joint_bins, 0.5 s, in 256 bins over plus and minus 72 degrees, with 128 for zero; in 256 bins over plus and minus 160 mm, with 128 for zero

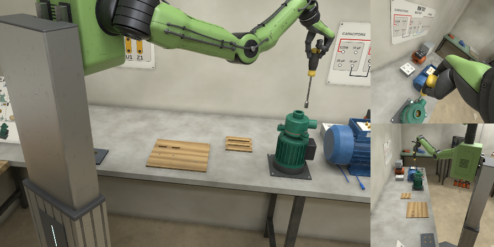R joints 62 26 57 -87 30, 695 -448 453, 8 8 -99, 67 -74 -1, 13, tips 15 28 124, 15 68 125, 6 45 65, -10 42 57. Torso joints 923. Base. Camera -530 -760 767, 72 52 -46, 60 -80 2

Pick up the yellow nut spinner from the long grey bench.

119 128 131 133 140 0 128 128 128 128 127 127 128 128 127 128 128 128 128 128 128 128
